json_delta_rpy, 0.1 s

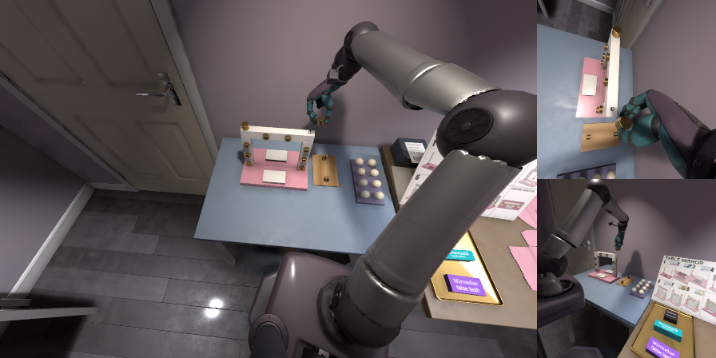R 555 202 292, -13 -33 -94, 22 91 -35, 19, tips 15 30 125, 24 64 126, 6 63 125, -10 42 56, -22 41 51. Base. Camera 7 179 745, 49 19 -85, 36 -93 0

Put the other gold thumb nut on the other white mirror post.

{"arm": {"position": {"x": -3.9, "y": 4.6, "z": 4.8}, "rotation": {"roll": 2.6, "pitch": 1.3, "yaw": 8.0}, "grip": 0.04}}
